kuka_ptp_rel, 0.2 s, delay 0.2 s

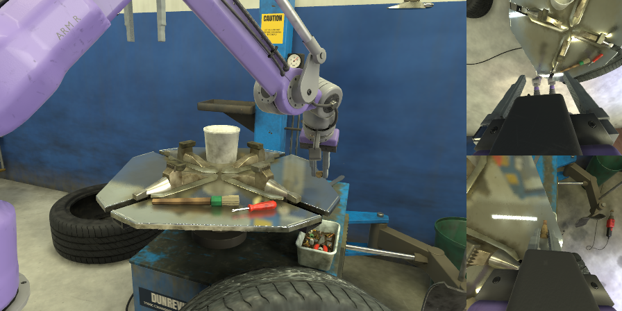R joints 31 39 122 23 55 -36, 581 -484 252, 53 -2 -85, -4 -100 0, 16. L joints -24 27 62 -3 82 24, 494 -42 570, 0 0 -100, 0 -100 0, 80. Torso joints 278. Camera -224 -559 519, 89 35 -28, 37 -93 2

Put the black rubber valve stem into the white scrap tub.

R: PTP_REL {A1 2.71, A2 -0.08, A3 -0.65, A4 4.58, A5 1.32, A6 -7.11}
R: GRIP(0.0)
L: PTP_REL {A1 -0.07, A2 0.17, A3 -0.07, A4 -0.04, A5 0.04, A6 0.08}
